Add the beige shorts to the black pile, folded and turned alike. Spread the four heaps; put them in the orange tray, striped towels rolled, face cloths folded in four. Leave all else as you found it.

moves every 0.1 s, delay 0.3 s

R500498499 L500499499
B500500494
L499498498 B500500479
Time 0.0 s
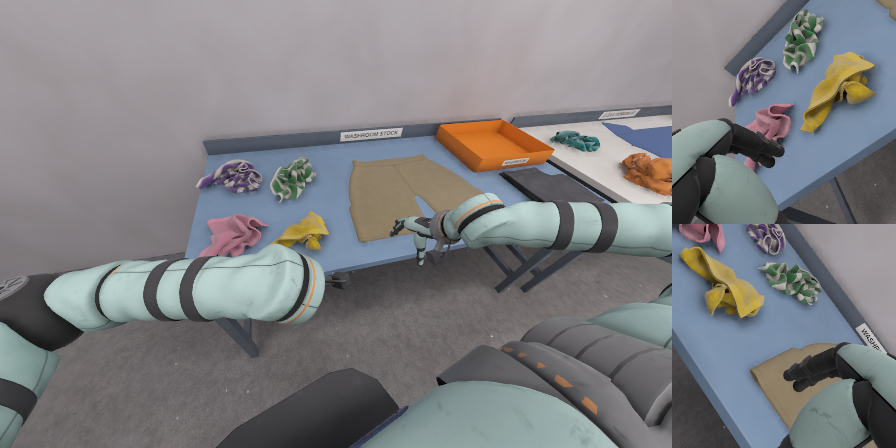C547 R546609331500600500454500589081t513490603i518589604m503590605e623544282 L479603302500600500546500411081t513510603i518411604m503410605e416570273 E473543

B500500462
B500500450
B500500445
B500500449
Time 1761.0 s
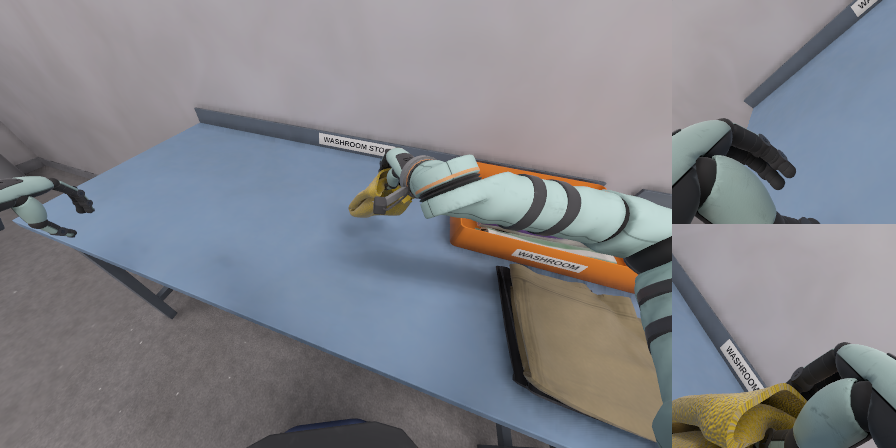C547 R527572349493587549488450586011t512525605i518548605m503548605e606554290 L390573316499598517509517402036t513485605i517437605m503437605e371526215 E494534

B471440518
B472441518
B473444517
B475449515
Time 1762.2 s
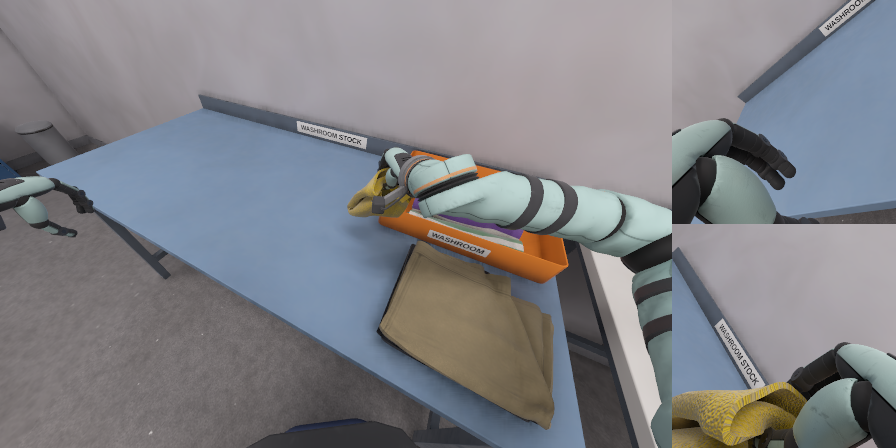C547 R526572350493587549488450586011t513525605i518548605m503548605e604554291 L389573317498598517509518402036t513485605i517437605m503437605e369526216 E494534

hold
hold
hold
hold
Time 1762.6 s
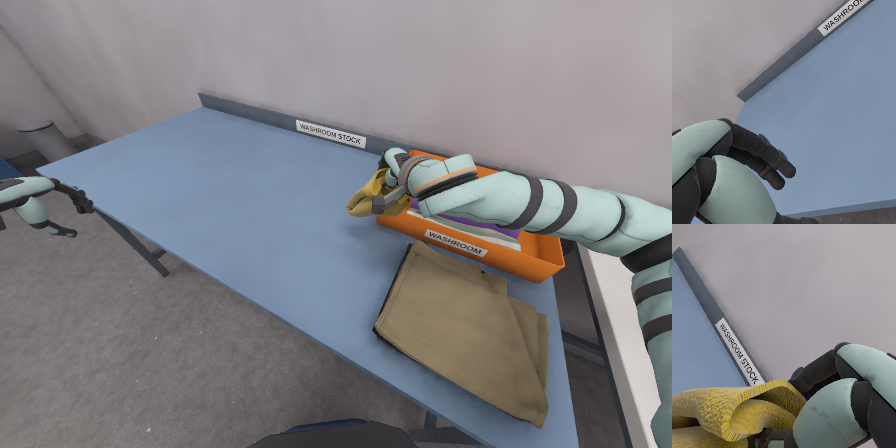C547 R526572350493587549488450586011t513525605i518548605m503548605e605554291 L389573317498598517509517402036t513485605i517437605m503437605e370526216 E494534

hold
hold
hold
hold
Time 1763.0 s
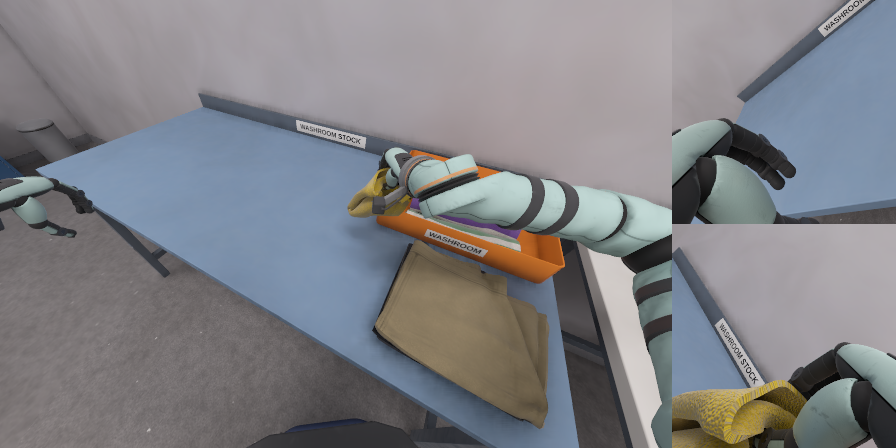C547 R526572349493587549488450586011t513525605i518548605m503548605e605554291 L389573317498598517509517402036t513485605i517437605m503437605e370526215 E494534

E488498
E461493
E428488
E403483
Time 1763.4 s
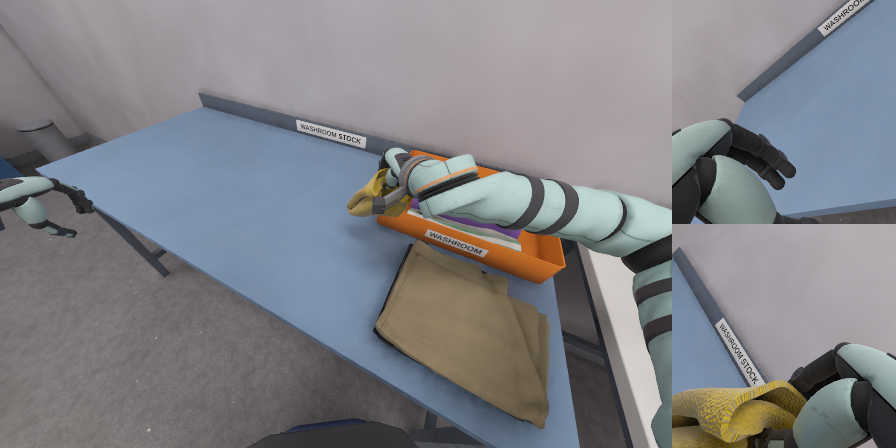C547 R526572349493587549488450586011t513525605i518548605m503548605e605554291 L390573317498598517509517402036t513485605i517437605m503437605e370526215 E494534

E394482
E406484
E435489
hold
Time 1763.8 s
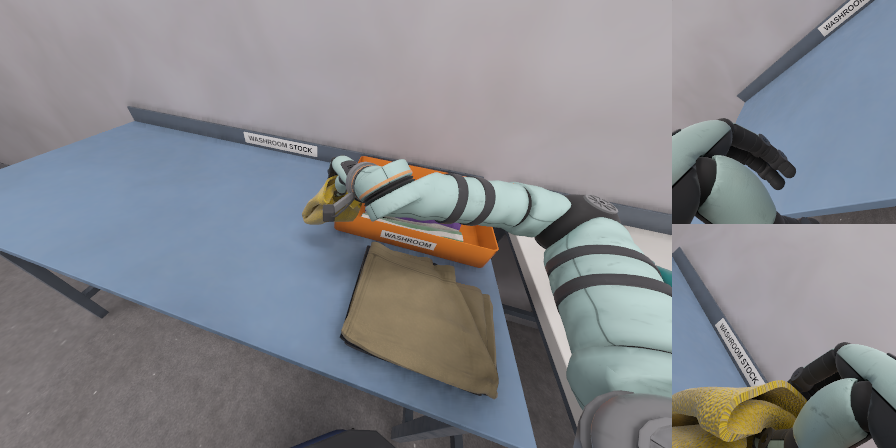C543 R496573352481587546467450580011t513525605i518548605m503548605e587555314 L371574287494598516533517407036t513485605i517437605m503437605e377527183 E480532

hold
hold
hold
hold
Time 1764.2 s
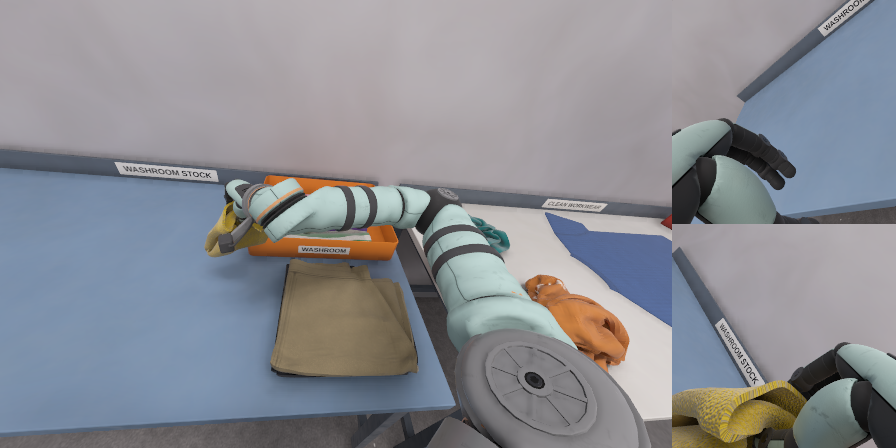C538 R456575344467587537443450565011t513525605i518548605m503548605e554557337 L359576241489598514561517423036t513485605i517437605m503437605e398529146 E461529

hold
hold
R507498507500502500500
R513498515500503500500
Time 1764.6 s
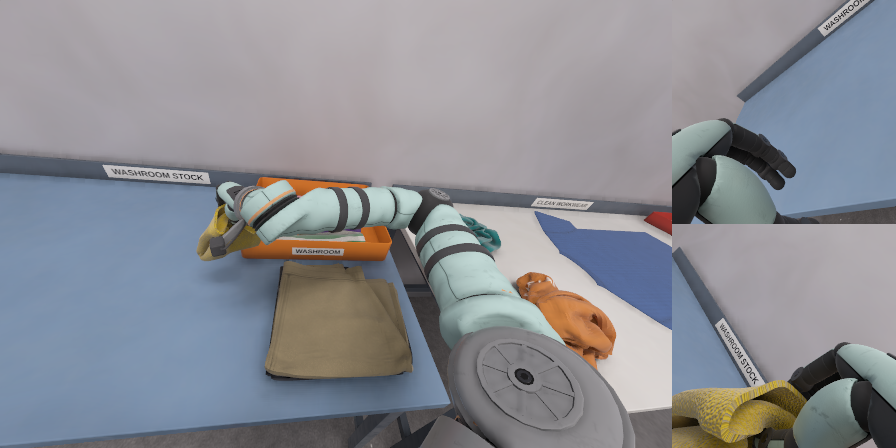C538 R454575343467587537442450564011t513525605i518548605m503548605e552558338 L359576239489598514562517424036t513485605i517437605m503437605e399530144 E460529

R515499518500503500500
R515499518500503500500
R515498518500504500500
R514498518500504500500
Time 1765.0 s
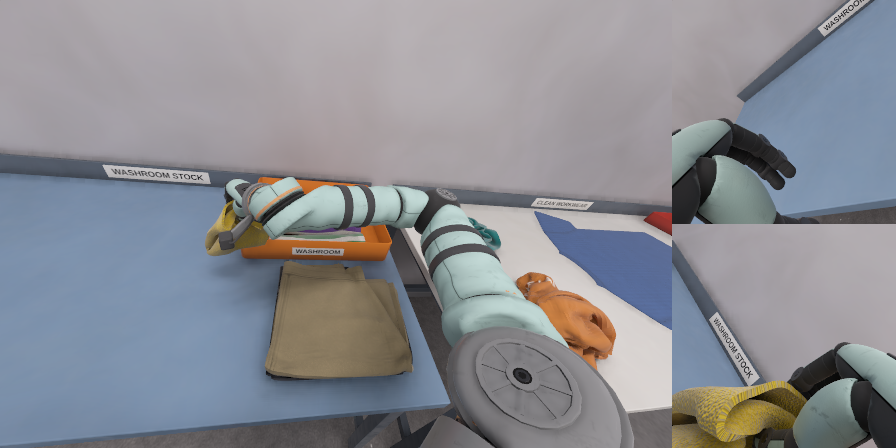C538 R458575347468587538444450566011t513525605i518548605m503548605e555557338 L359576239489598514562517424036t513485605i517437605m503437605e400530144 E460529

R514498517501504500500
R515499517501504500500
R515499517500504500500
R514498518500504501500
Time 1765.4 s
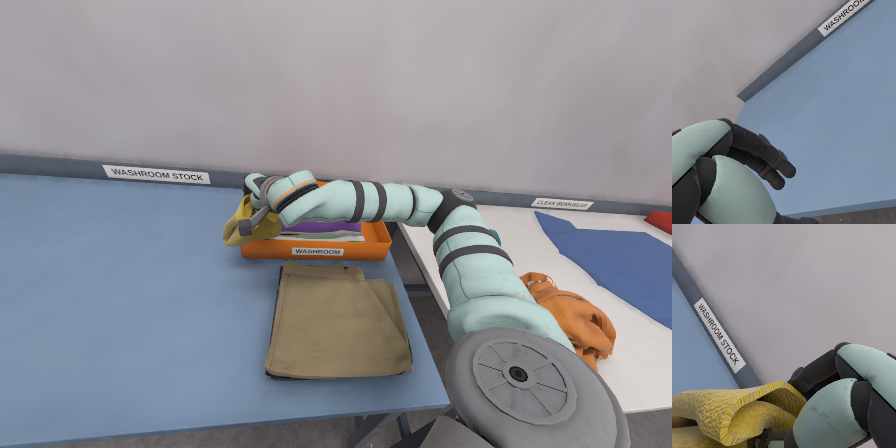C538 R463575355470587539447451569011t512525605i518548605m503548605e562556337 L359576239489598514562517424036t513485605i517437605m503437605e399530144 E460529

R514498518500503500500
R514498517500503500500e510494497
R515498517501504500500e509494497
R514498517501504500500
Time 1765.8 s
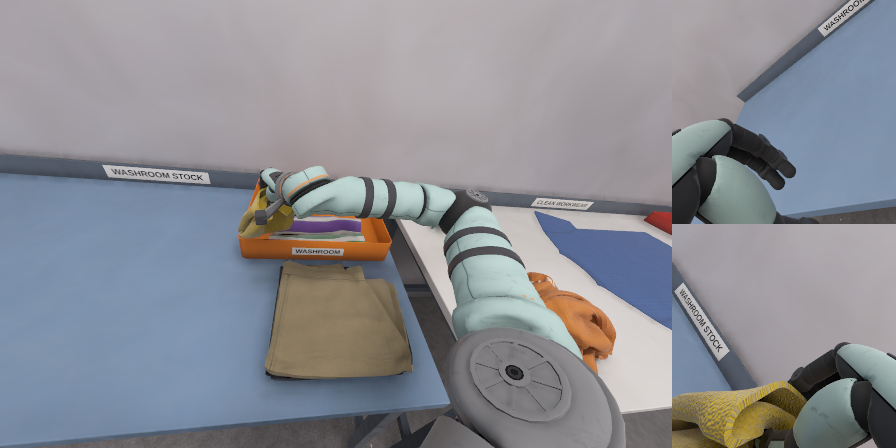C538 R470575364472587541452450572011t512525605i518548605m503548605e567554336 L359576239489598514562517424036t513485605i517437605m503437605e399530144 E460529

R514499517500504500500
R514499518500504500500
R515498518500504500500
R515498517500503500500
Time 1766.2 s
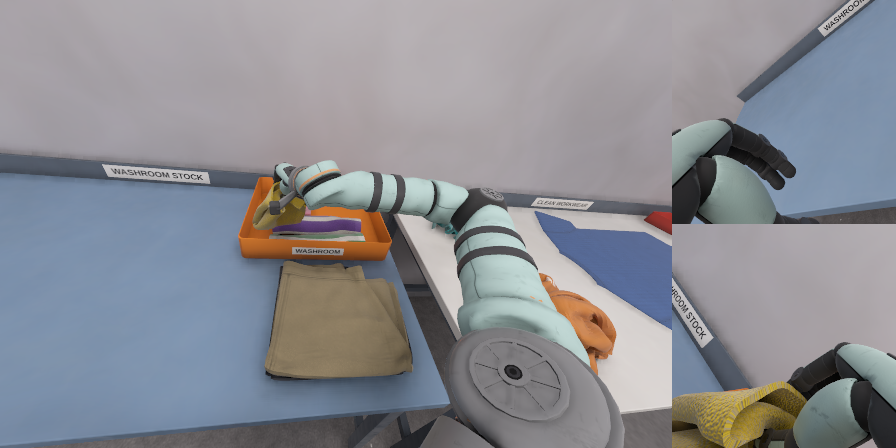C538 R476575372475587543455450574011t512525605i518548605m503548605e572552334 L359576239489598514562517424036t513485605i517437605m503437605e399530144 E460529

R514498517500503500500
R514499517500504501500
R515499517501504500500
R515499517501504500500
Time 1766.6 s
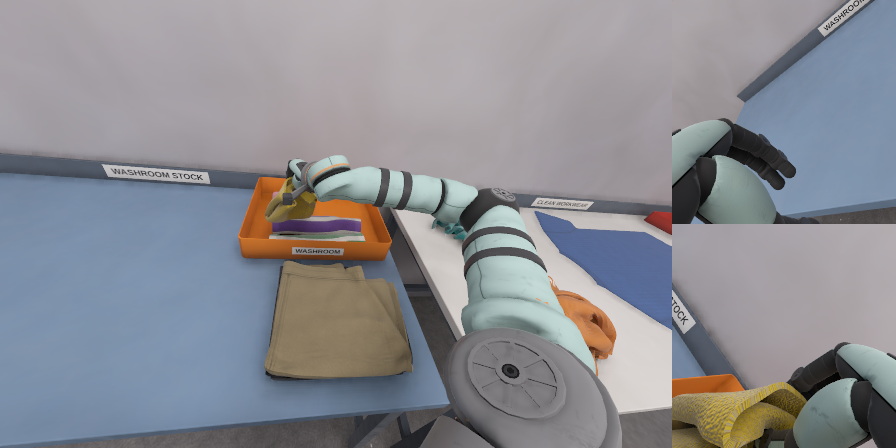C538 R482575380477587544459450577011t512525605i518548605m503548605e576551332 L359576239489598514562517424036t513485605i517437605m503437605e399530144 E460529

R514499517500504500500
R514500516500504500500
R515500516501504500500
R515499517501504500500
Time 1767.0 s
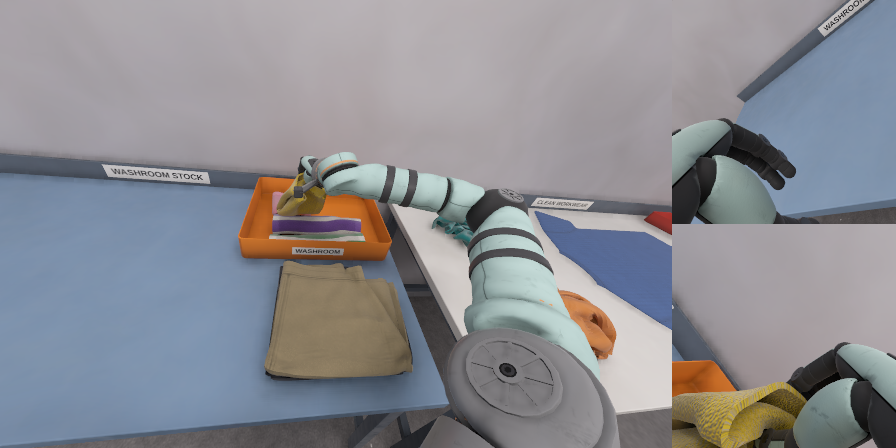C538 R487575387479586546463450578011t512525605i518548605m503548605e578550331 L359576239489598513562517424036t513485605i517437605m503437605e399530144 E460529

R515499517500504500500
R515500516500504500500
R515500516501504500500e502499499
R515500517501504501500e500499500
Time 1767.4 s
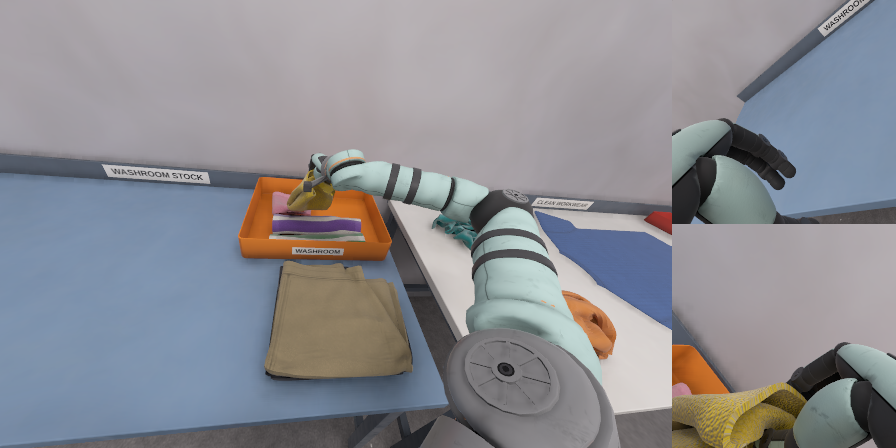C538 R494576396482586547469450581011t512525605i518547605m503548605e580550330 L359576239489598513562517424036t513485605i517437605m503437605e399530144 E460529

R515499517501504501500e498500501
R515499516500504500500
R515499516500504500500
R515500517501504500500
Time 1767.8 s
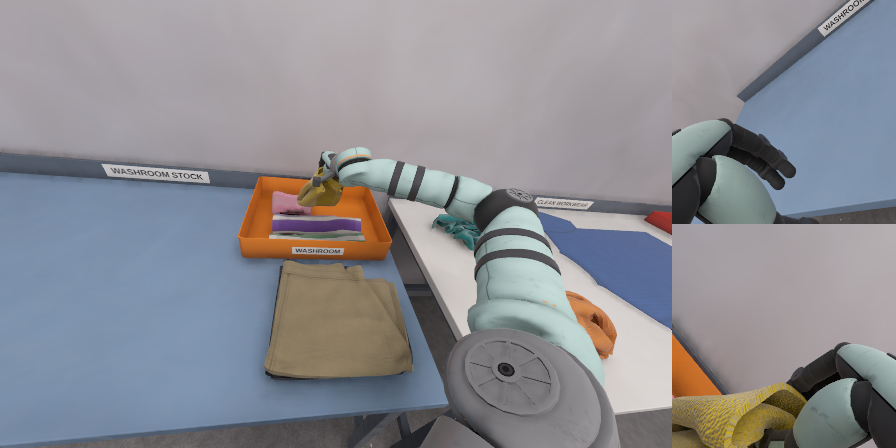C538 R501576404484586548474449582011t512525605i518547605m503548605e581549330 L359576239489598513562517424036t513485605i517437605m503437605e399529144 E460529

R514500517501504500500
R514500516501504500500
R514499516500504500500
R515499516500504500500
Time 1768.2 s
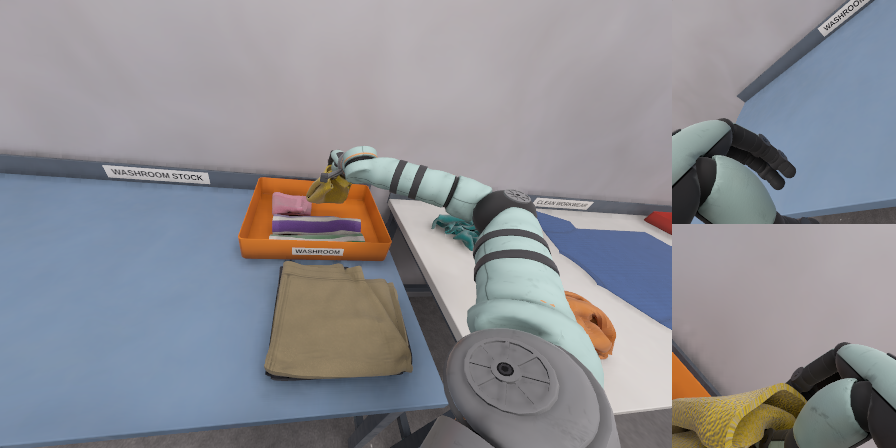C538 R507577412487586550479449583011t512525605i518547605m503548605e581549330 L359576239489598513562517424036t513485605i517437605m503437605e399530144 E460529

R513502516501503500500
R511506516501503500500
R510507515501503500500
R509506515501503500500
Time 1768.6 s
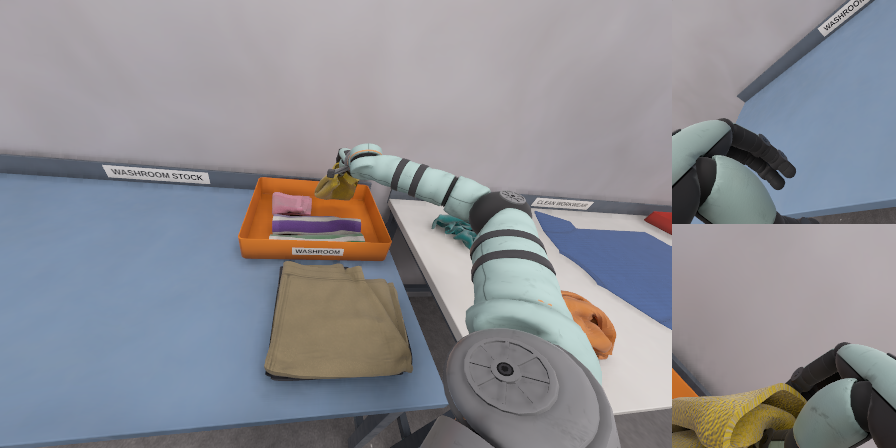C538 R513578420490586550483449584011t512525605i518547605m503548605e580550330 L359576239489598513562517424036t513485605i517437605m503437605e399530144 E460529

R509506515501503500500
R510506515501503500500
R510506515501503500500
R509506513501503500500
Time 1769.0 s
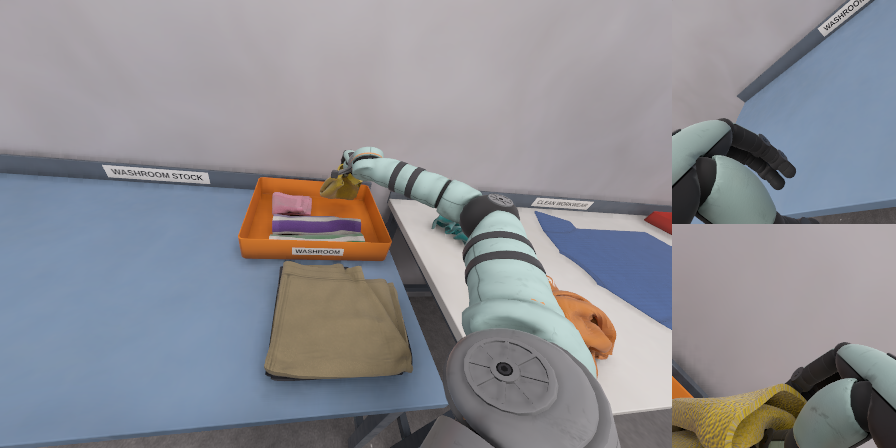C538 R517582428492586551487448584011t512525605i518547605m503548605e577553332 L359576239489598513562517424036t513485605i517437605m503437605e399530144 E460529

R506502508
hold
hold
hold
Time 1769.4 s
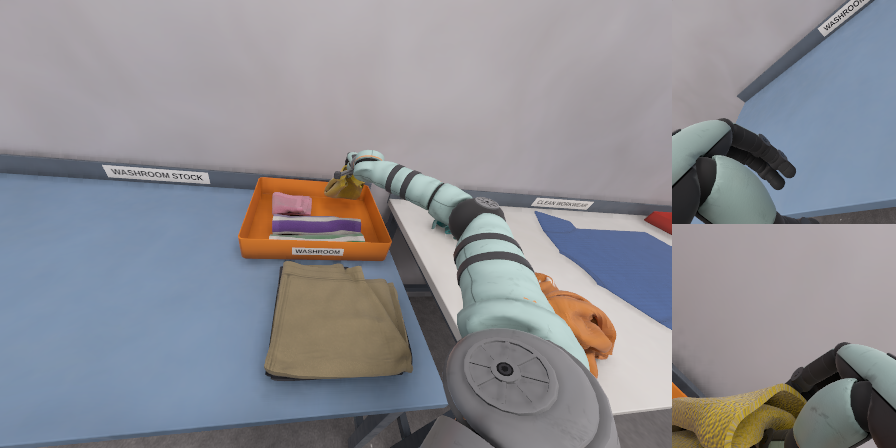C538 R521585434494585552490447585011t512525605i518547605m503548605e574557333 L359576239489598513562517424036t513485605i517437605m503437605e399530144 E460529

hold
hold
hold
R500498498
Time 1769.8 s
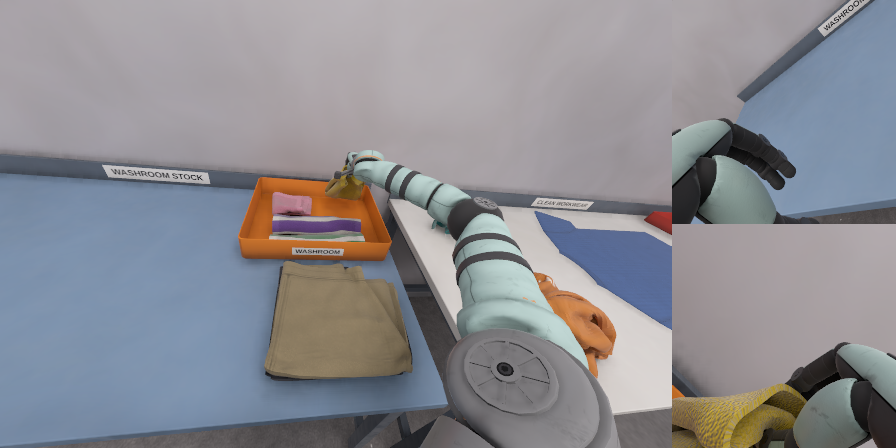C538 R521585435494585552490447584011t512525605i518547605m503548605e573557333 L359576239489598513562517424036t513485605i517437605m503437605e399530144 E460529

hold
hold
hold
hold
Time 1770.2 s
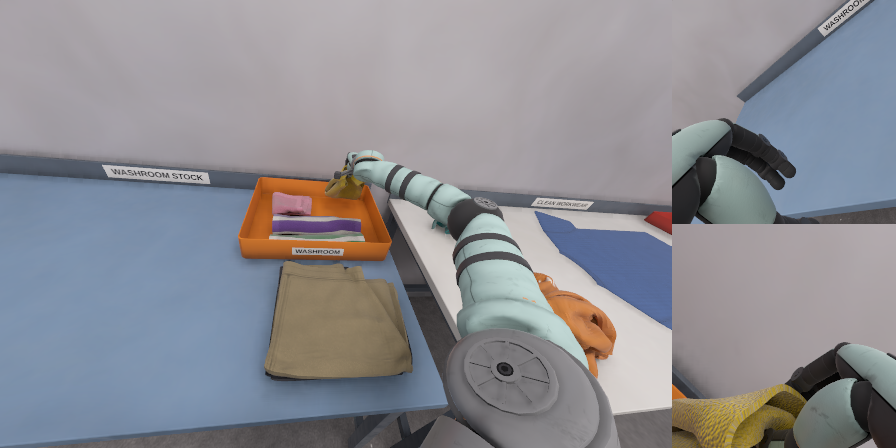C538 R521585434494585552490447584011t512525605i518547605m503548605e573557333 L359576239489598513562517424036t513485605i517437605m503437605e399530144 E460529

hold
R500498499
hold
hold
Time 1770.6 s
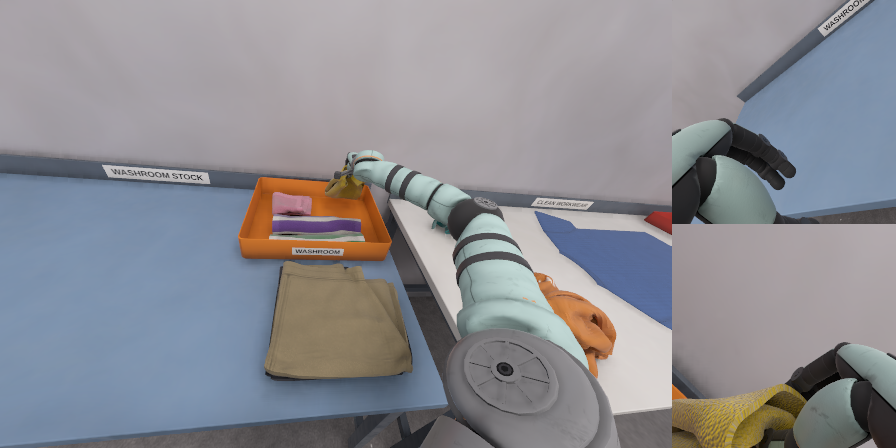C538 R521585434494585552490447584011t512525605i518547605m503548605e573557333 L359576239489598513562517424036t513485605i517437605m503437605e399530144 E460529

R500501502501500500500
R500503506502500500500
R500504507
R499504507502500501500
R500504507
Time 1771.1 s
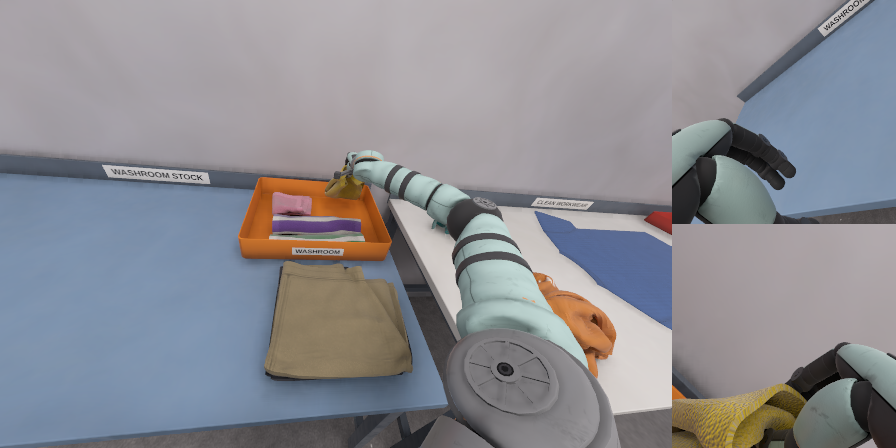C538 R521585435494585553490447584011t512525605i518547605m503548605e573557334 L359576239489598513562517424036t513485605i517437605m503437605e399530144 E460529

R500504506502500500500
R500503506502500500500
R499504506502500500500
R499506506
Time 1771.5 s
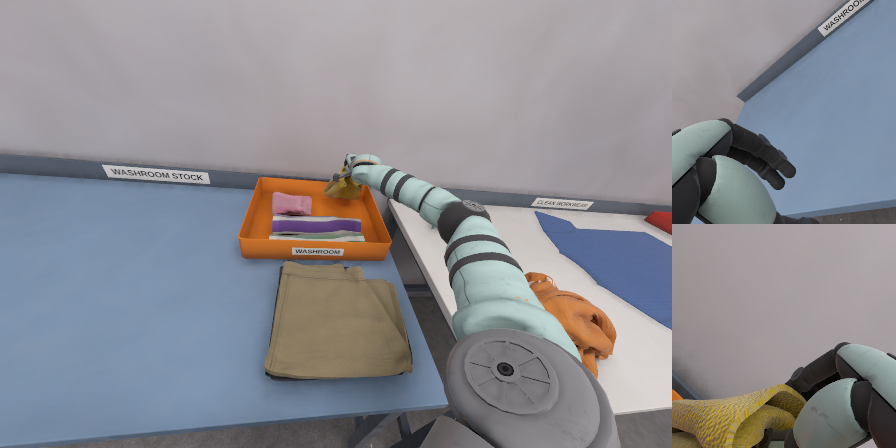C538 R521588439494583555491445583011t512525605i518547605m503548605e569560335 L359576239489598513562517424036t513485605i517437605m503437605e399530144 E460529

R500508506
R500508505501501501500
R500509505502500501500
R500509505
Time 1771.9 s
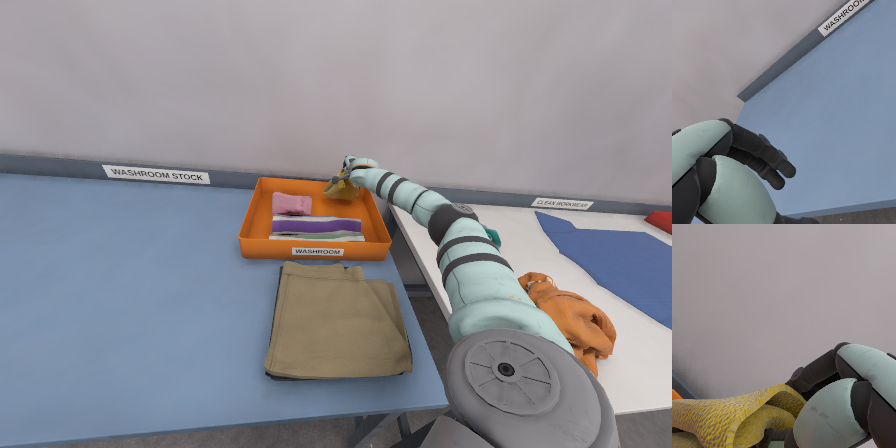C538 R520591442494582557490443582011t512525605i518547605m503548605e565563336 L359576239489598513562517424036t513485605i517437605m503437605e399530144 E460529

R500508504
R500507499
R500507494499501500500
R502506493
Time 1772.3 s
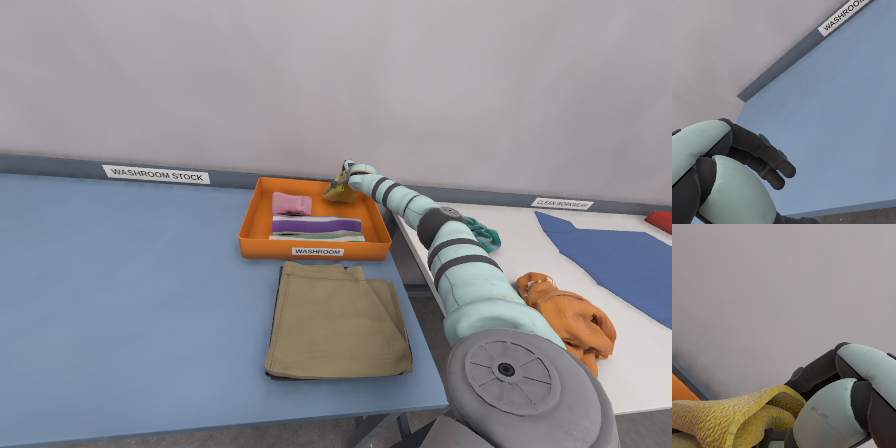C538 R520596445493581558491442581011t512525605i518547605m503548605e561566336 L359576239489598513562517424036t513485605i517437605m503437605e399530144 E460529

R502506493499500500500e503500500
R501507493
R501507493498500500500
R501506492
